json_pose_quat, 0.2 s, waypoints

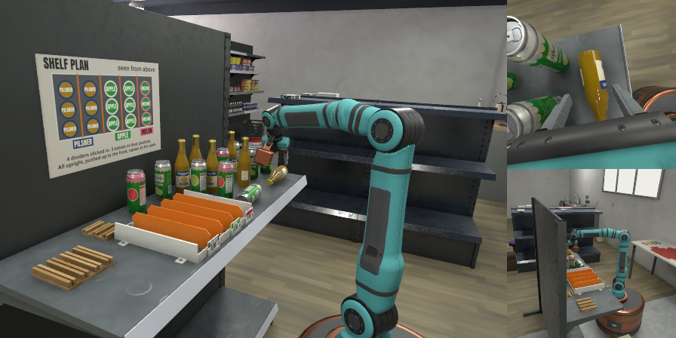R 525 -406 97, 3 -40 -92, -100 -2 -2, 76. Base. Camera 98 1011 460, 34 -90 -26, -93 -36 4
{"arm": {"position": [0.525, -0.406, 0.097], "rotation": [0.136, 0.696, -0.688, 0.155], "gripper": 0.076}, "base": [0.000, 0.000, 0.000]}

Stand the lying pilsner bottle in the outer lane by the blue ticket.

{"arm": {"position": [0.522, -0.409, 0.069], "rotation": [0.127, 0.690, -0.693, 0.167]}}
